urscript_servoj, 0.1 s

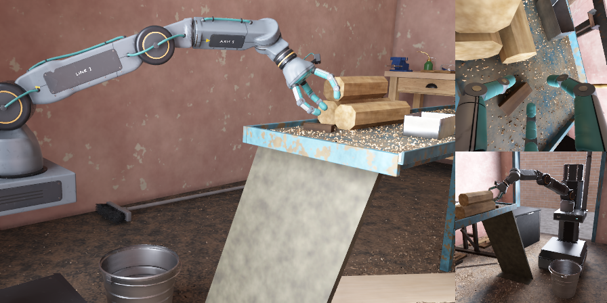R joints 26 61 29 -47 64 96, 753 -447 850, 34 -61 -71, -69 -68 25, 61, tips 0 -38 147, 33 19 146, -33 19 146. Torso joints 274. Camera -293 -1243 970, 64 74 -20, 76 -65 3
servoj([0.4497, 1.0675, 0.5094, -0.8211, 1.1199, 1.6832])
rq_move(146)
set_thumb([0.000, -0.038, 0.147])
set_index([0.033, 0.019, 0.146])
set_middle([-0.033, 0.019, 0.146])
set_torso([0.274])

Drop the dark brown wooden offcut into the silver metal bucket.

servoj([0.4458, 1.0740, 0.5101, -0.8388, 1.1170, 1.7119])
rq_move(145)
